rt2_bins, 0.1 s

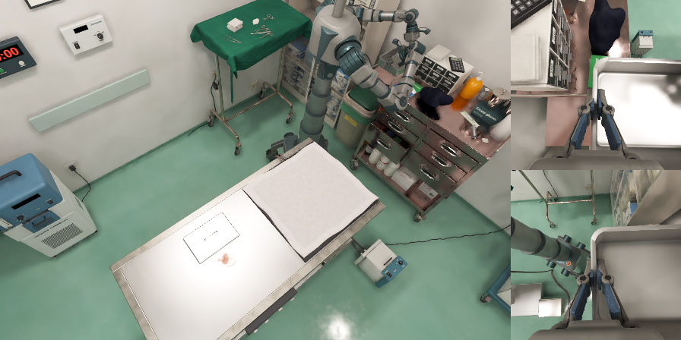R 379 45 294, -30 50 -81, 86 51 -1, 3. L 587 128 297, 28 -48 -83, -87 -50 0, 3. Base. Camera -563 -1378 1453, 7 54 -84, 99 -10 2

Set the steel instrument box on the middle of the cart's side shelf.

0 128 133 124 128 128 128 255 129 133 124 128 128 128 255 128 128 128
